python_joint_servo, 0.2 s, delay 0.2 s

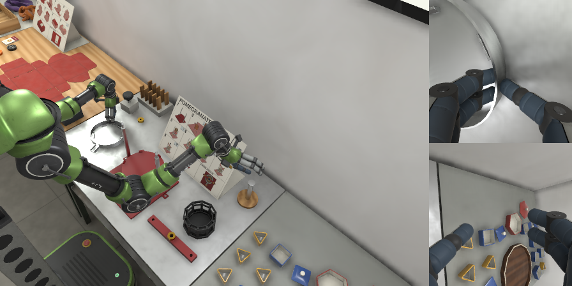R joints 24 25 102 0 -103 51, 627 -539 310, 41 -73 -55, -6 -62 78, 60, tips 0 -39 146, 12 38 147, -12 38 147. L joints 10 22 65 -8 -71 -152, 577 299 22, -30 -23 -93, 74 55 -38, 0, tips 0 7 144, 12 -9 147, -12 -8 146. Torso joints 701. Base. Camera -66 -857 1291, 53 39 -75, 65 -76 6
right.servo_j([0.419, 0.429, 1.772, -0.002, -1.800, 0.890])
right.gripper.move(0.060)
right.move_thumb(0.000, -0.039, 0.146)
right.move_index(0.012, 0.038, 0.147)
right.move_middle(-0.012, 0.038, 0.147)
left.servo_j([0.175, 0.384, 1.143, -0.145, -1.245, -2.647])
left.gripper.move(0.000)
left.move_thumb(0.000, 0.007, 0.144)
left.move_index(0.012, -0.009, 0.147)
left.move_middle(-0.012, -0.008, 0.146)
torso.move(0.701)
base.move(0.000, 0.000, 0.000)

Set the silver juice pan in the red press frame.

right.move_thumb(0.000, -0.040, 0.145)
right.move_index(0.012, 0.038, 0.146)
right.move_middle(-0.012, 0.038, 0.146)
left.servo_j([0.201, 0.476, 1.044, -0.077, -1.357, -2.690])
left.move_thumb(0.000, -0.020, 0.127)
left.move_index(0.012, 0.016, 0.133)
left.move_middle(-0.012, 0.014, 0.134)
